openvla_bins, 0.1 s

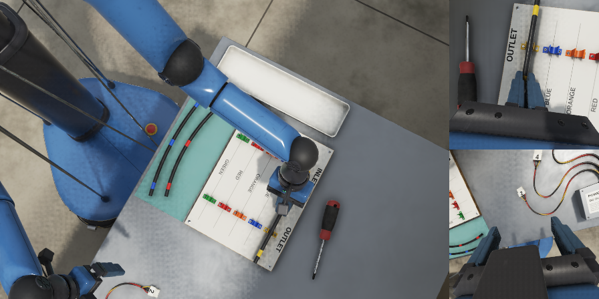R -267 305 1113, 37 18 91, -62 78 9, 94. L 145 145 1249, -7 60 79, -86 -44 25, 8. Base. Camera 2153, -2 -18 -98

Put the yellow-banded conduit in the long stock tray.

128 128 128 128 128 128 255 128 127 121 128 128 128 1 128 128 128
